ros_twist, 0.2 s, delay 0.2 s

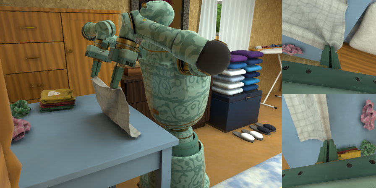R 478 -21 1010, 35 12 -93, 93 1 36, 2. L 487 233 1025, 35 1 -94, -7 100 -1, 2. Base. Camera 748 876 1204, -47 -83 -30, -87 50 -1

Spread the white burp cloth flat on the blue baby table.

right_twist: {linear: {x: 0.106, y: 0.001, z: -0.097}, angular: {x: -0.06, y: 0.17, z: -0.04}}
right_gripper: {position: 0.000}
left_twist: {linear: {x: 0.115, y: 0.000, z: -0.097}, angular: {x: 0.02, y: 0.14, z: 0.00}}
left_gripper: {position: 0.000}
cmd_vel: {linear: {x: 0.000, y: 0.000}, angular: {z: 0.00}}
